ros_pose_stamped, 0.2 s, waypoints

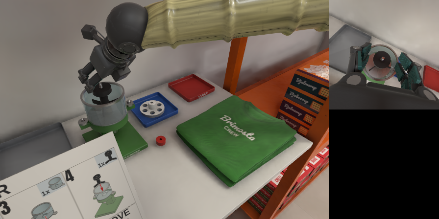R 846 56 268, 66 24 -71, 34 -94 0, 73. Base. Camera 314 109 558, 71 -32 -63, -43 -90 -2
pose: {position: {x: 0.8463, y: 0.0558, z: 0.2683}, orientation: {x: -0.910, y: -0.161, z: -0.376, w: 0.066}}
gripper: {position: 0.0735}
base: {forward: 0.0000, left: 0.0000, turn_left: 0.000}

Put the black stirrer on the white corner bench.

pose: {position: {x: 0.8571, y: 0.0591, z: 0.2461}, orientation: {x: -0.910, y: -0.161, z: -0.376, w: 0.066}}
